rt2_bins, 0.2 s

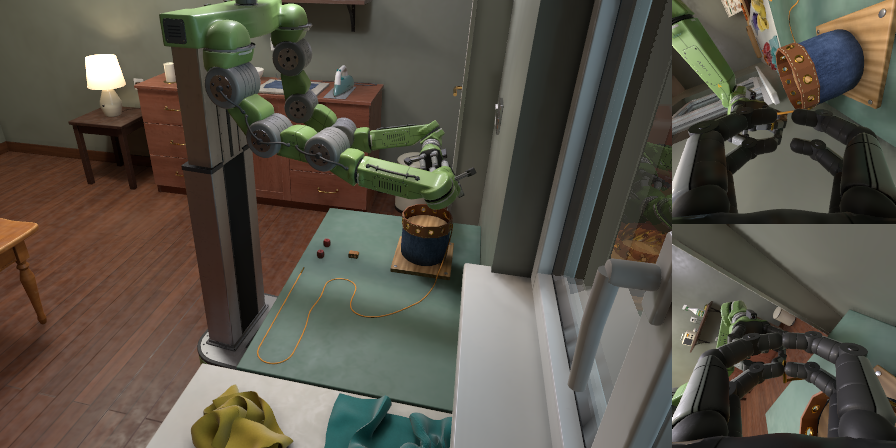R 660 -11 1025, -1 95 -30, 57 -24 -78, 0, tips 18 -7 130, 18 6 129, -18 8 130, -18 -8 131. L 609 32 1000, 22 -94 -25, 29 30 -91, 13, tips 18 15 131, 18 -15 131, -18 -15 131, -18 15 131. Base. Camera 802 -1394 1638, -29 82 -49, 94 33 0

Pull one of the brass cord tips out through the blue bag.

0 132 140 122 136 158 125 255 128 128 128 128 128 128 128 128 128 128 128 128 129 124 127 128 128 128 227 128 128 128 128 128 128 128 128 128 128 128 128 128 128 128
